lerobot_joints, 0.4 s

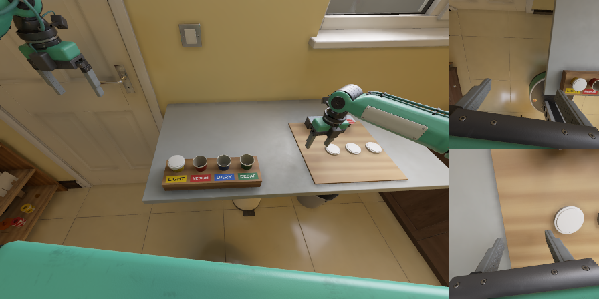R joints 82 51 -91 91 85 -83 27, 632 -319 66, 0 0 -100, 23 -97 0, 71. L joints 115 69 -97 97 -79 105 -151, 545 464 311, 0 0 -100, 0 -100 0, 110. Torso joints 655. Base. Camera 133 8 582, 65 6 -76, 9 -100 0
{"right_j1.pos": 82.4, "right_j2.pos": 50.5, "right_j3.pos": -90.6, "right_j4.pos": 91.1, "right_j5.pos": 85.1, "right_j6.pos": -83.4, "right_j7.pos": 27.5, "right_grip.pos": 64, "left_j1.pos": 114.9, "left_j2.pos": 69.1, "left_j3.pos": -96.8, "left_j4.pos": 96.6, "left_j5.pos": -79.1, "left_j6.pos": 105.2, "left_j7.pos": -151.5, "left_grip.pos": 100, "t1.pos": 654.7, "forward.pos": 0.0, "left.pos": 0.0, "turn_left.pos": 0.0}

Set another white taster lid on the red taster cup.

{"right_j1.pos": 81.5, "right_j2.pos": 53.5, "right_j3.pos": -91.4, "right_j4.pos": 82.3, "right_j5.pos": 85.9, "right_j6.pos": -80.9, "right_j7.pos": 15.7, "right_grip.pos": 64, "left_j1.pos": 115.0, "left_j2.pos": 69.0, "left_j3.pos": -96.8, "left_j4.pos": 96.5, "left_j5.pos": -79.1, "left_j6.pos": 105.3, "left_j7.pos": -151.5, "left_grip.pos": 100, "t1.pos": 653.1, "forward.pos": 0.0, "left.pos": 0.0, "turn_left.pos": 0.0}
